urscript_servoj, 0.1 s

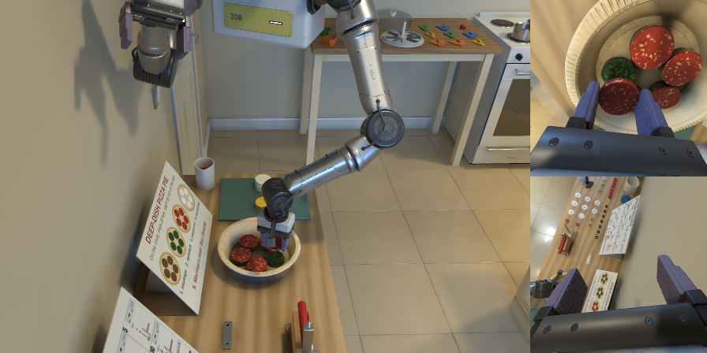R joints 63 -11 -21 95 16 -110 -18, 609 22 727, 64 31 -70, 69 -63 35, 94. L joints 27 32 -71 83 39 -67 55, 393 190 92, 0 0 -100, 4 -100 0, 49. Torso joints 748. Base. Camera 1296 525 1044, -74 -30 -60, -39 92 1
servoj([1.1076, -0.1940, -0.3752, 1.6530, 0.2760, -1.9244, -0.3118]) # right
rq_move(0) # right
servoj([0.4695, 0.5593, -1.2343, 1.4479, 0.6873, -1.1736, 0.9560]) # left
rq_move(122) # left
set_torso([0.748])
set_base([0.000, 0.000, 0.0000])

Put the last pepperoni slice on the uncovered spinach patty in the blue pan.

servoj([0.4762, 0.5462, -1.2537, 1.4075, 0.6928, -1.1429, 0.9509]) # left
rq_move(126) # left
set_base([0.000, 0.000, 0.0001])
